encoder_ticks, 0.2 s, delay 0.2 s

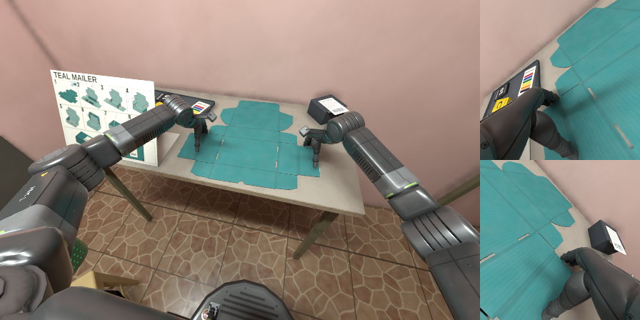R joints 62 19 -53 66 41 -68 21, 641 -119 819, -8 -2 -100, 96 26 -9, 96, tips 15 -12 123, 21 106 124, 4 109 125, -13 107 122, -28 104 102. L joints 65 45 -65 74 51 -62 36, 616 324 819, -9 0 -100, -99 -10 9, 96, tips 15 12 123, 21 -106 124, 4 -109 125, -13 -107 122, -28 -104 102. Torso joints 269. Base. Head 14 46. Camera 100 21 1356, 63 17 -76, 24 -97 -1
2749,2264,1447,2800,2518,1276,2282,96,15,-12,123,21,106,124,4,109,125,-13,107,122,-28,104,102,2786,2557,1313,2894,2632,1340,2457,96,15,12,123,21,-106,124,4,-109,125,-13,-107,122,-28,-104,102,269,0,0,2048,2207,2570

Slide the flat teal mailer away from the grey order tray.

2672,2381,1464,3004,2517,1217,2350,96,15,-12,123,21,106,124,4,104,126,-13,107,122,-28,104,102,2745,2596,1309,3063,2589,1284,2566,96,15,12,123,21,-106,124,5,-104,126,-13,-107,122,-28,-104,102,269,0,0,2048,2206,2569
